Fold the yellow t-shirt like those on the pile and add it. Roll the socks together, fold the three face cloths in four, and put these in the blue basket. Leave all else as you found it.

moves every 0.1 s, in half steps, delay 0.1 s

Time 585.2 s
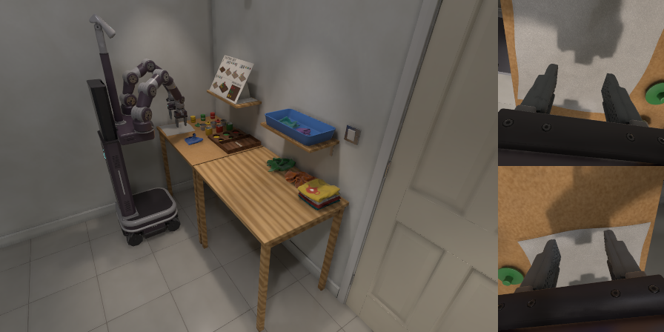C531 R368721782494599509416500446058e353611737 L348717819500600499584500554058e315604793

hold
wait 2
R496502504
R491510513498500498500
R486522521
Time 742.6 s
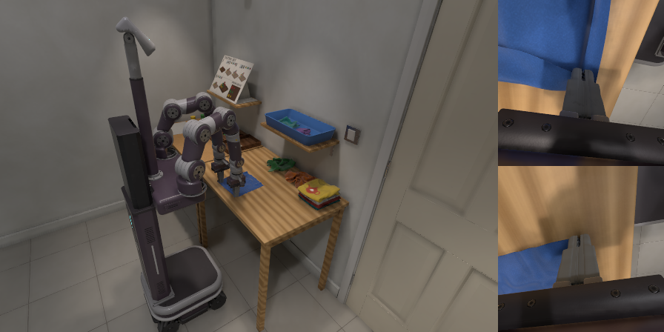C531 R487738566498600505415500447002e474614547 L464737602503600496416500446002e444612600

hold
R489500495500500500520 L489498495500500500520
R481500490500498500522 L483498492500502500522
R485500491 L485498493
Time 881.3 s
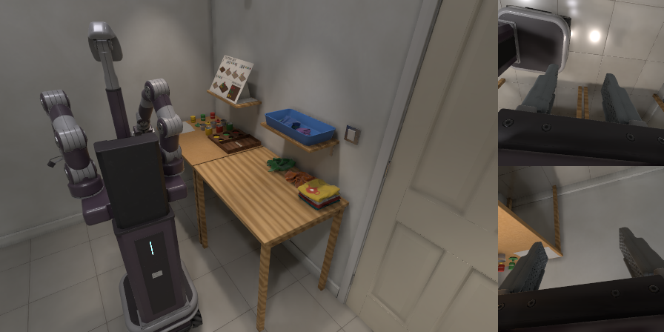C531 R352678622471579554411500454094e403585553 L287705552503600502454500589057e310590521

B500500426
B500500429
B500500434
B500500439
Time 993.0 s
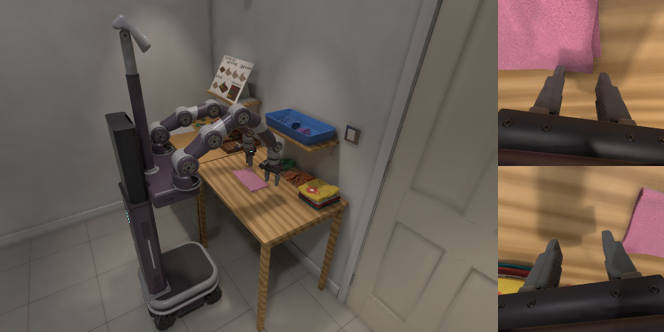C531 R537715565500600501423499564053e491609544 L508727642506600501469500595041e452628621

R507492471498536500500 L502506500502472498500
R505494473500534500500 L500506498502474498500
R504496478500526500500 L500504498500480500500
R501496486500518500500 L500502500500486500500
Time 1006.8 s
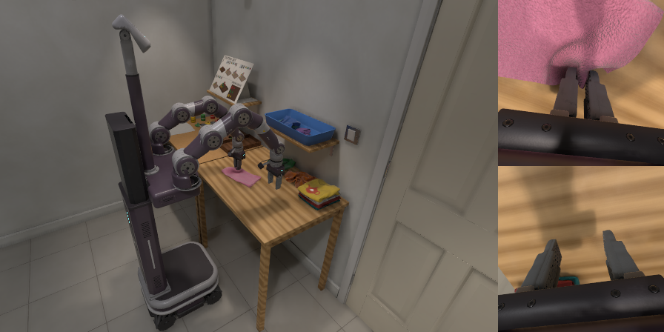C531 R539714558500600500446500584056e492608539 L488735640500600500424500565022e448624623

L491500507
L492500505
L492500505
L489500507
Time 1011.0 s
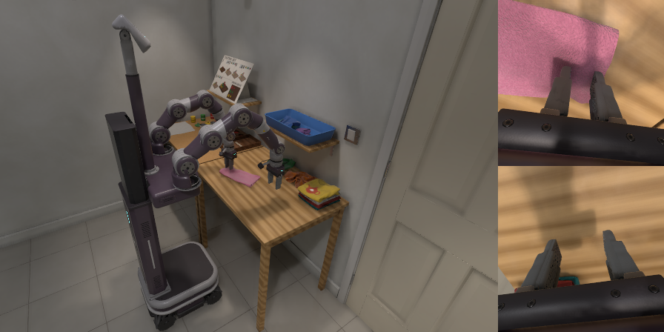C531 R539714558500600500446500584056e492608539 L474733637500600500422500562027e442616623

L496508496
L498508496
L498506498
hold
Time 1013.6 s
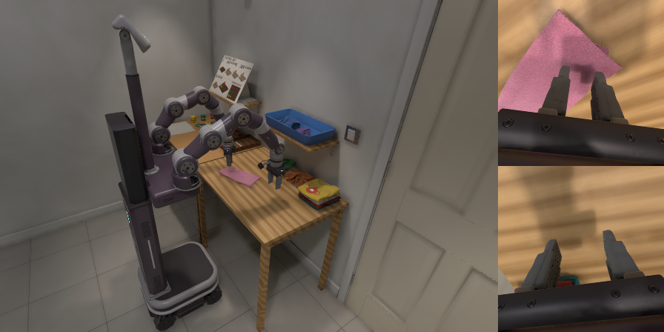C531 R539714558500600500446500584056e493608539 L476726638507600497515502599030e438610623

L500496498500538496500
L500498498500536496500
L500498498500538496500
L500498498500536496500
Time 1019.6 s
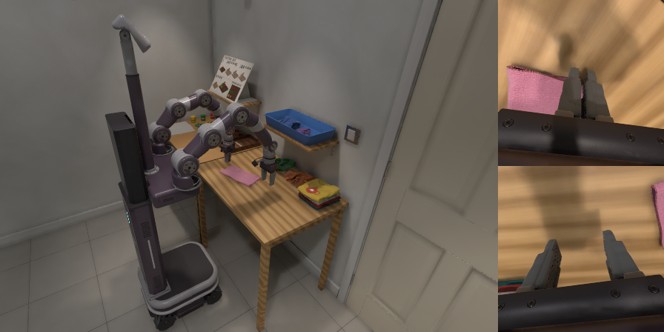C531 R531718573500600499439501579056e489609549 L470729656497600503554499584008e437616631

R469510549502488500503 L470468519498464498504
R470510545500488500500 L468470521500464498500
R472510543500490500500 L464472524500462498503
R474510539502490500500 L464472524498462498500
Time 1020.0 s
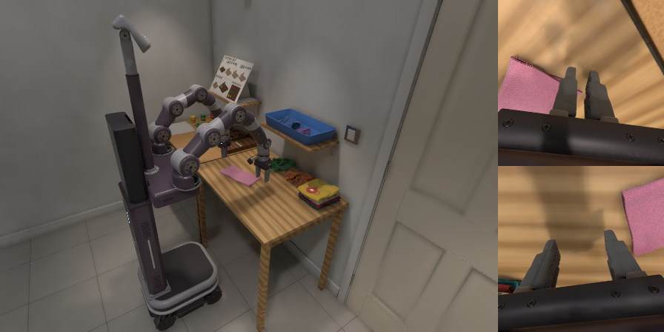C531 R524720584500600499432501574059e486611556 L464722660498600501529499596015e431610633

R476510537502490500500 L464472524498464498504
R475512535502490500500 L464472524500464498500
R475514533500492500500 L462472522500462500505
R477512532500494500500 L460472524500464502500
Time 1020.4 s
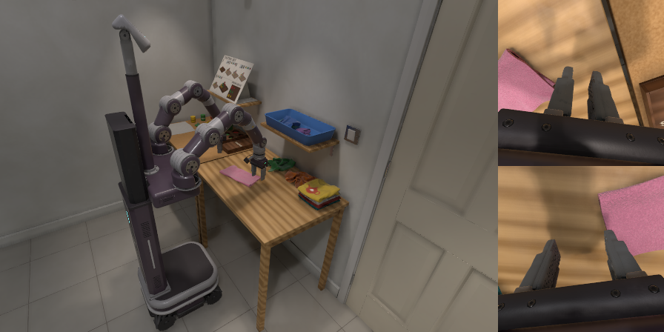C531 R519723592501600500427501568059e483614562 L457716665501600500501500600022e424605635

R479512530502492500500 L458470526500464502504
R481514528502492500500 L456472526500464500500
R480514526500492500500 L456472526500464500504
R482514524500492500500 L455474529500462502500
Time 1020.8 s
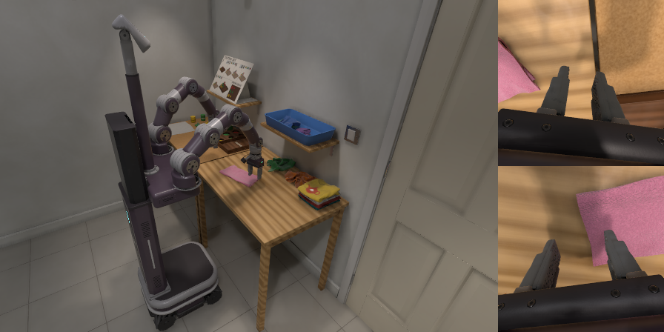C531 R514726599501600500423501564059e481617566 L448710671501600500473500596031e417600637

R484514522502494500500 L455474529500464502500
R487512515502496500500 L464480522500474502500
R491506507500496500500 L477486512500484502500
R496502500 L488492505502492500500
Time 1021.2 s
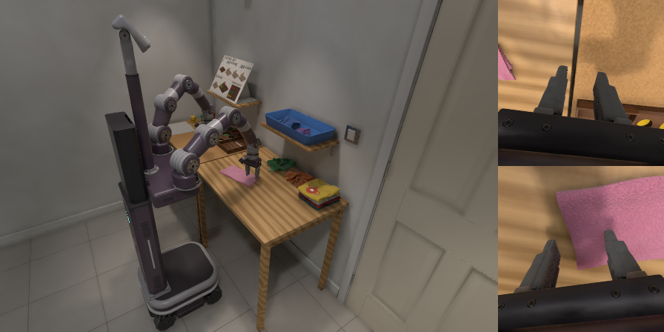C531 R511730604501600500420501560059e480620570 L438705678500600499450501586035e411598638

L496496500502498500503
hold
hold
hold
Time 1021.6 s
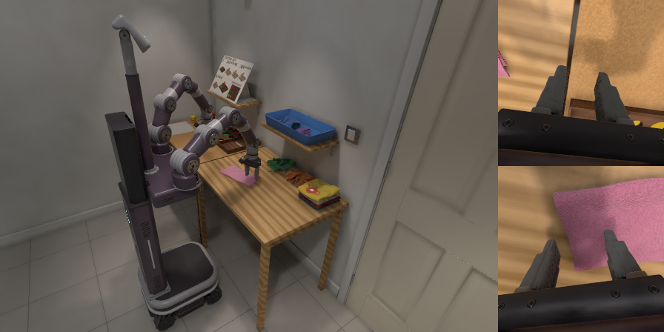C531 R510730605501600499420501560059e479621570 L437704679500600500447500585038e410597638

hold
hold
hold
R502498496 L502498496
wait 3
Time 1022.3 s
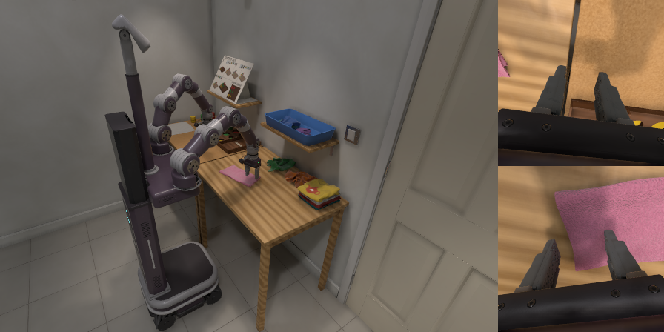C531 R511730605501600499420501560059e480621570 L437704678500600500447500585038e410597638

R498506498502500502500
R498514500504500504500
R498524500507500507500
R498532500507500509500
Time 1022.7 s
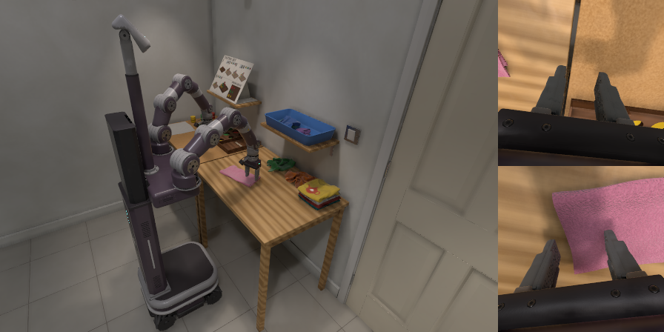C531 R511732605499600501420498560059e480622570 L437704678500600500447500585038e410597638

R498530498505500506500
R498518498504500502500
R498508496502500502500
hold
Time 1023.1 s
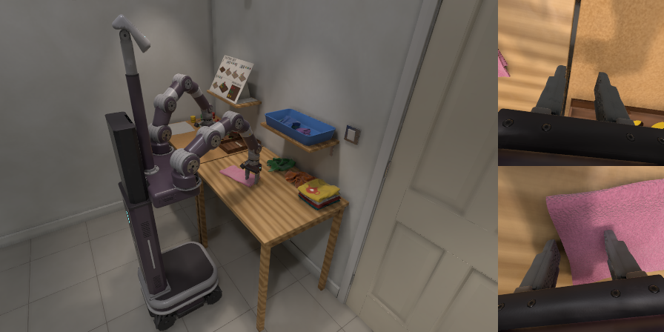C531 R510738605494600504420493559059e483626570 L437704678500600500447500585038e410597638

hold
hold
R500500500
R500502500
R500504498
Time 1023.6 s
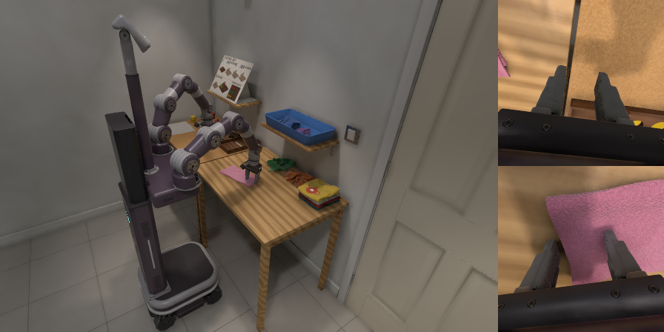C531 R510739605494600504420493559059e483627570 L437704678500600500447500585038e410597638

R500506498
R498506498
R498506498
hold
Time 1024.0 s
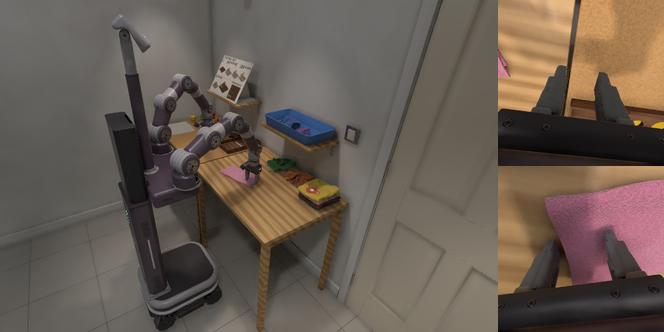C531 R510740605494600505420492559059e484628571 L437704678500600500447500585038e410597638

R498506498
R498506498500500500496
R496506498
hold
hold
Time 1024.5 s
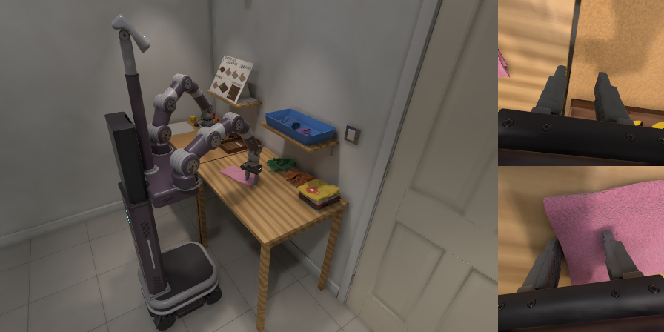C531 R510740605494600505420492559055e484628571 L437704678500600500447500585038e410597638

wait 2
R496506498500500498496
R496506500
hold
R498504498498500500500
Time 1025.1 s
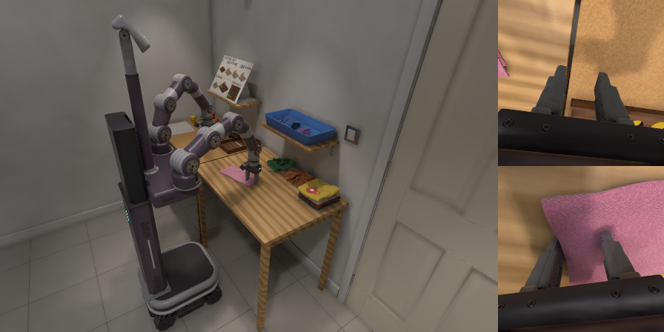C531 R510740606494600505420492559051e483628571 L437704678500600500447500585038e410597638

R498506498498500500496
R496506498
hold
hold
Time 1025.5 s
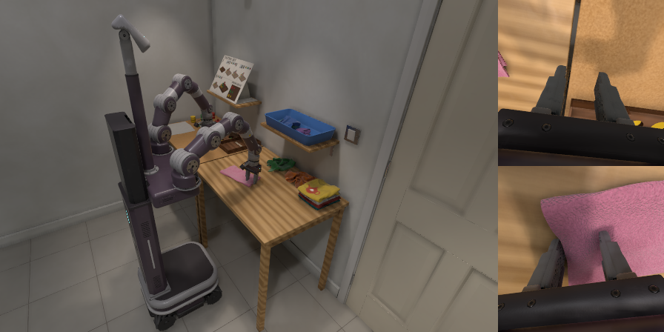C531 R510740606494600505420492559046e483628571 L437704678500600500447500585038e410597638

R498506498500500500497
R496506498
hold
hold
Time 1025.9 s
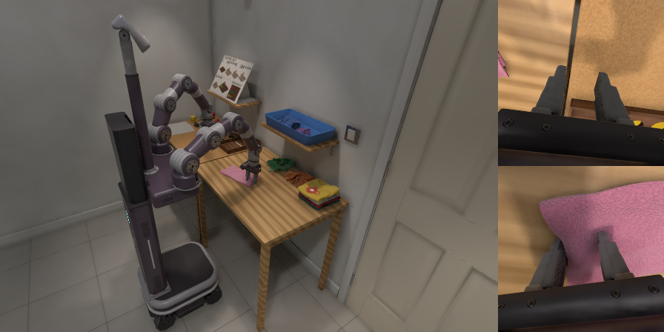C531 R509740606494600505420492559043e483628571 L437704678500600500447500585038e410597638

R496506498498500498496
hold
hold
hold
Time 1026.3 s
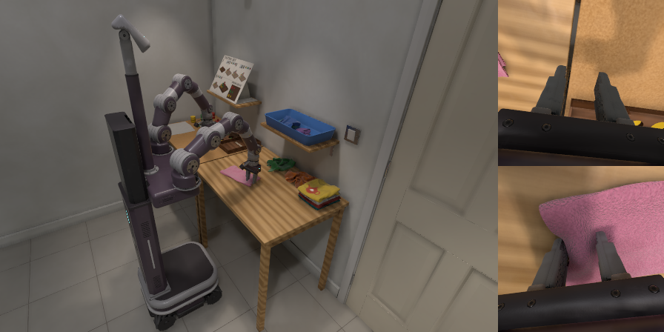C531 R509739606494600505420492559039e483628571 L437704678500600500447500585038e410597638

R498506498500500500496
R496506498
hold
hold
R498506498498500498497
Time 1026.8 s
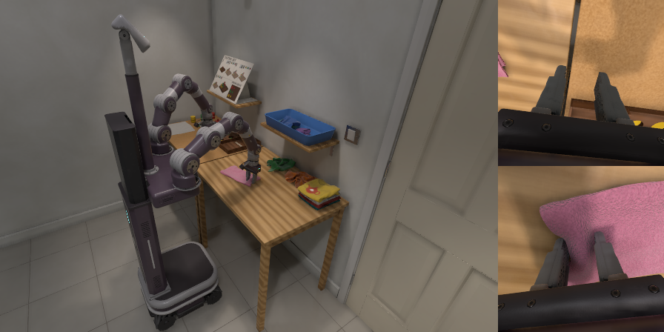C531 R509739606494600505420492559035e483628571 L437704678500600500447500585038e410597638

R496506498
R496506498500500500500
hold
R498506498500500500496
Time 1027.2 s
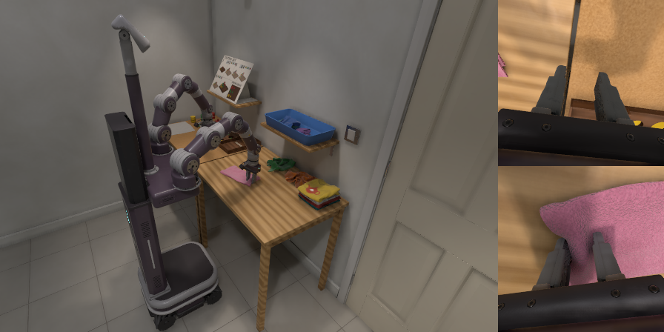C531 R509739606494600505420492559032e483628571 L437704678500600500447500585038e410597638

R496506498
hold
hold
R498506498498500498496
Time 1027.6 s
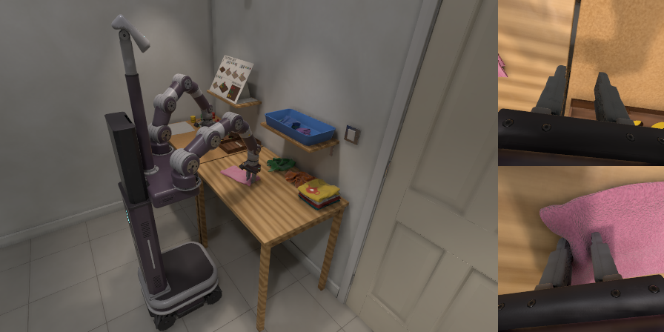C531 R509739606494600505420492559028e483628571 L437704678500600500447500585038e410597638

R496506498
hold
R498506498500500500500
R496506498500500500496
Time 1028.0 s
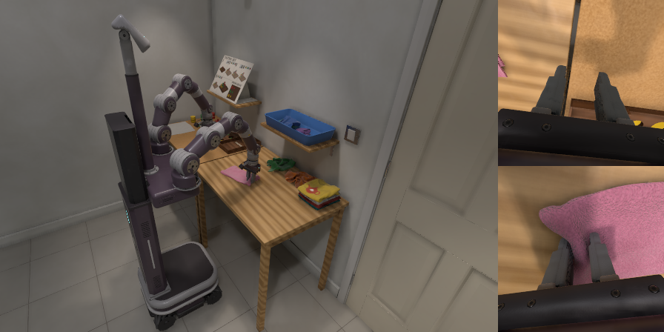C531 R509739607494600505420493559024e482628571 L437704678500600500447500585038e410597638

hold
hold
hold
R496506498500500500496
hold
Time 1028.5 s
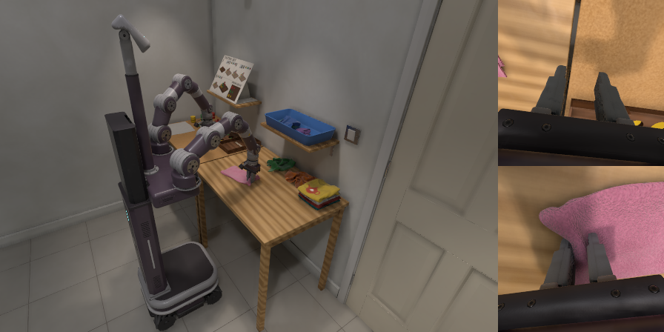C531 R508739607494600505420493559018e482628571 L437704678500600500447500585038e410597638

hold
hold
R496506498500500500496
hold
hold
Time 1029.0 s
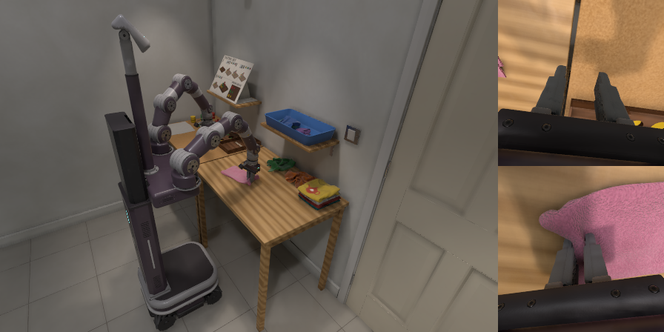C531 R508739607494600505420492560014e482628572 L437704678500600500447500585038e410597638

hold
R496506496498500500496
hold
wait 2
R498506496500500500494
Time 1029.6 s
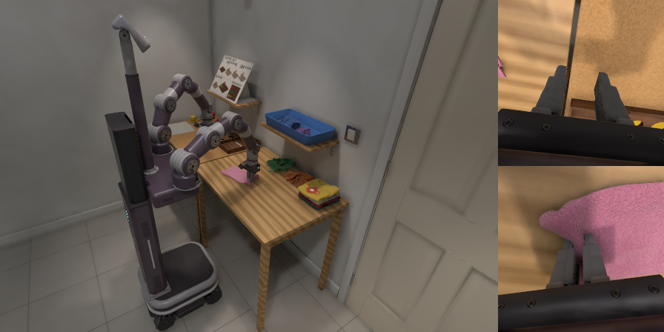C531 R508739607494600505420493560012e482628572 L437704678500600500447500585038e410597638

R498506496500500500494
R498506496500500500495
R498506496500500500495
R498506496498500500495
hold
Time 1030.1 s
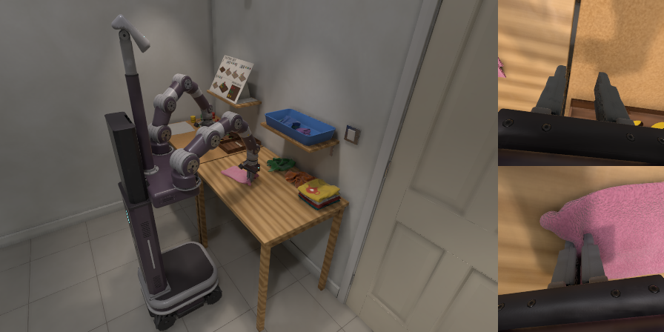C531 R508739607494600505420492560010e482628572 L437704678500600500447500585038e410597638

R498508496
hold
R498506496
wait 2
R498492498500500498500
R496484498498500496500
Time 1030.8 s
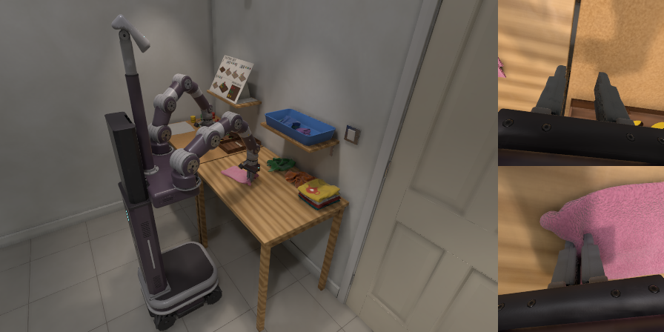C531 R508739607494600504420493560010e482628572 L437704678500600500447500585038e410597638

R490470503493498493500
R485454510491500491500
R479446516
R472450519498502498500
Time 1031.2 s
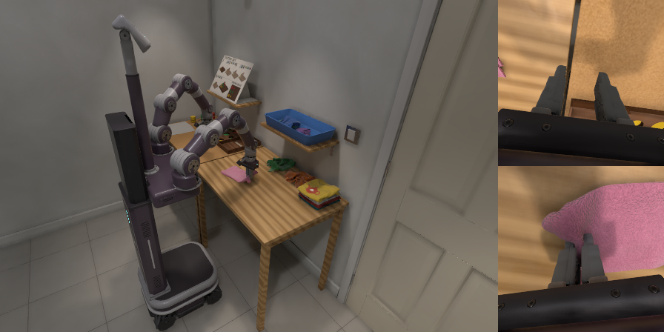C531 R506733608499600501420499560010e478623573 L437704678500600500447500585038e410597638

R468458523500502500500
R465464528500502500500
R461472532500504500500
R457480534500504500500
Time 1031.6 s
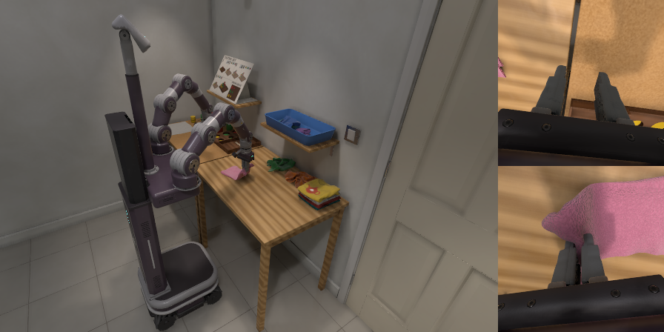C531 R500724614500600500421500561010e472616574 L437704678500600500447500585038e410597638

R455492535500504502500
R455502535500504502500
R457510534500504500500
R461516532502504500500
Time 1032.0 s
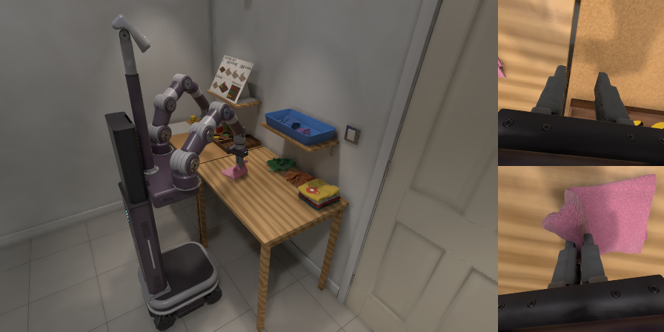C531 R490722622500600499423500564009e466617578 L437704678500600500447500585038e410597638

R470518521
R481514512
R490508503500502500500
hold
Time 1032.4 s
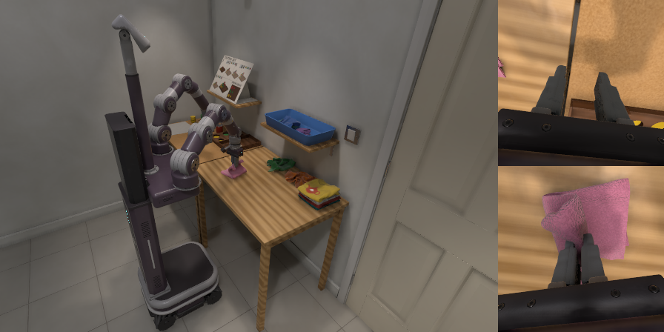C531 R484725628500600500424500565009e462620581 L437704678500600500447500585038e410597638

R500498498
hold
hold
R498508500
R496518502502502500500
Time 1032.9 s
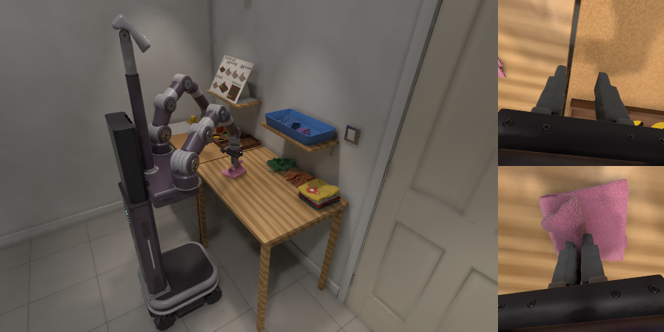C531 R484726628500600500424500565009e462621582 L437704678500600500447500585038e410597638

R492524505
R490528505
R490526503
R492520503500500500510
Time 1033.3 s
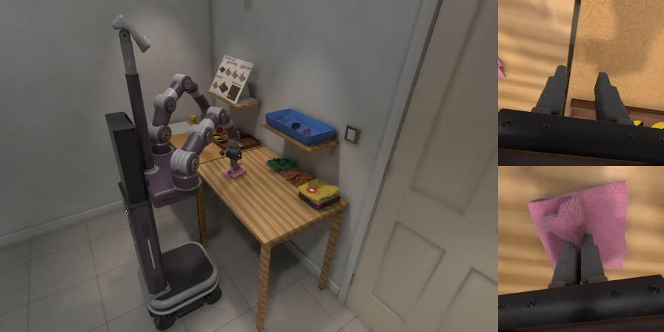C531 R482732629500600500425500566009e462625583 L437704678500600500447500585038e410597638

R494512503500500500506
R494504505502500500517
R492500505
R490500503
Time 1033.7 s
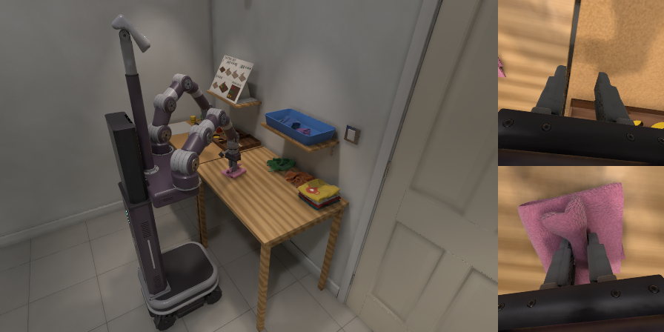C531 R481734631500600501425500566026e461628585 L437704678500600500447500585038e410597638

R492500503
R494500503
R489500507
R483500512
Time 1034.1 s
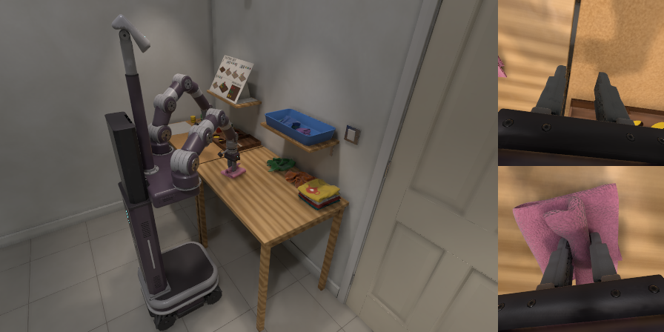C531 R479735632500600501425500566026e460628585 L437704678500600500447500585038e410597638

R479500516
R478498516
R478498516500500500500
R478498516
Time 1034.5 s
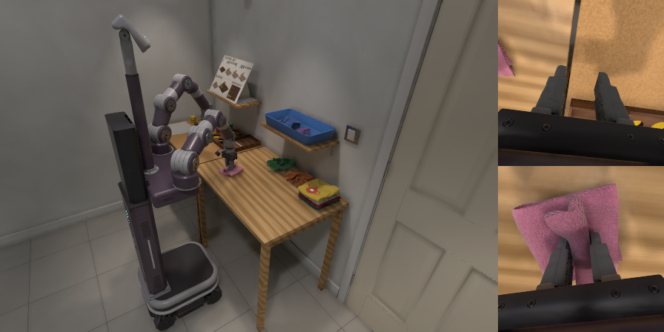C531 R475735636500600500425500566026e458630587 L437704678500600500447500585038e410597638

R478498518
R478496516
R481492512
R485488510500500500504
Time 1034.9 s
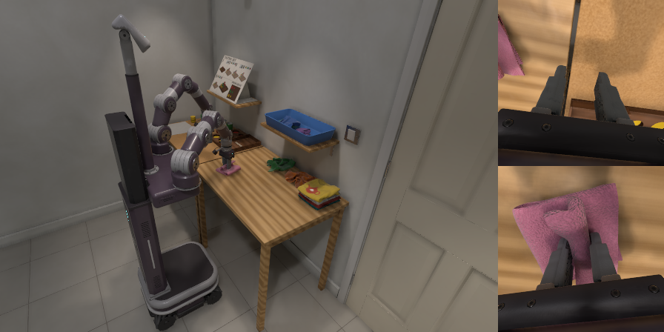C531 R470735640500600500425500566026e455632589 L437704678500600500447500585038e410597638

R490480505
R498472500500500500506
R509464489
R520460480500500500507
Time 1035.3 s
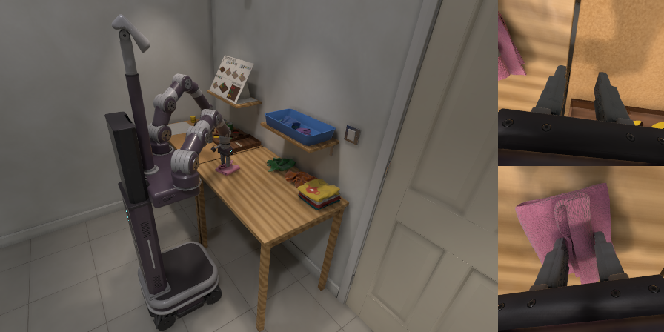C531 R469730641500600500425500566036e453630589 L437704678500600500447500585038e410597638

R533464469
R542472460500500500508
R550482453
R553490450500500500504
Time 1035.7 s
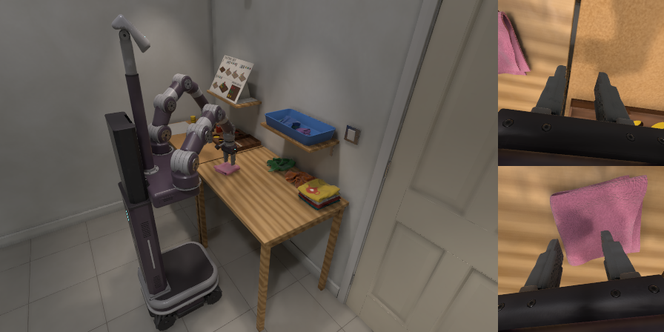C531 R477723634500600501425500566051e457622584 L437704678500600500447500585038e410597638

R548498457
R537502466
R518500480
R505498491
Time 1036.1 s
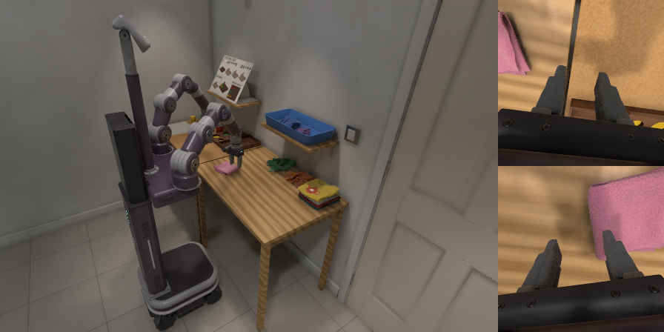C531 R486723626500600501425499566055e463619580 L437704678500600500447500585038e410597638

hold
hold
R499484488502504498500 L507490487
R501466474502508498497 L515482472502500498503
R508442457504512496500 L527470453503498494500
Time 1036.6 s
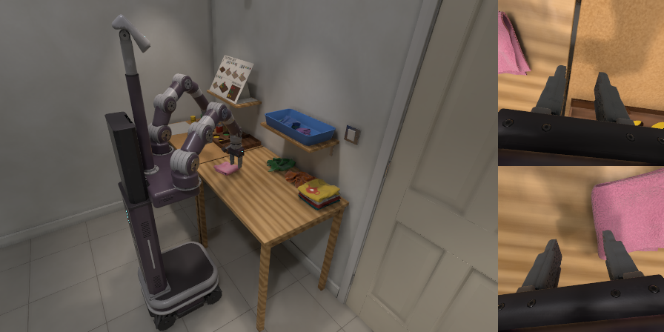C531 R486722625501600501426500567055e463617579 L438704678500600500447500585038e411597637

R517426444506518495500 L538460438505498491504
R530422443505520493500 L541456432505500491500
R545426445505520493500 L543456431505500491503
R557430450503520494500 L544458433503500492500
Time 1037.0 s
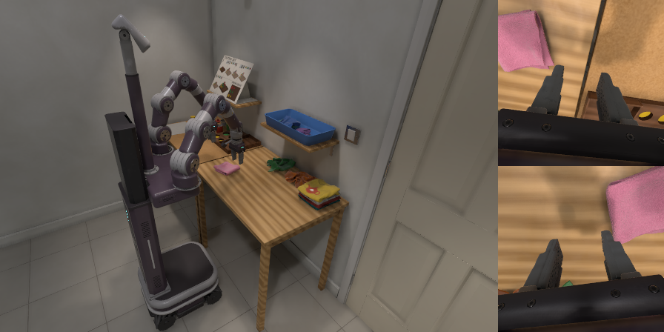C531 R490708615505600505434500575052e462603568 L445696666506600504446500584044e410590627

R566436453503520492500 L540460436503500492500
R557452464503516494500 L531468449
R540470478502510496500 L519478466500500496500
R521484490 L510488483
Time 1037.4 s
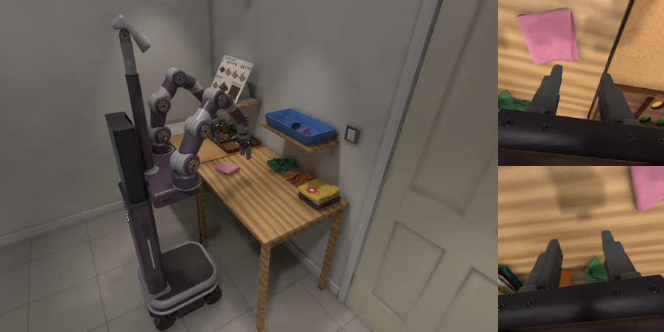C531 R502695605511599508445499583052e463595558 L454688653510599507446499584047e408585616

hold
hold
hold
hold
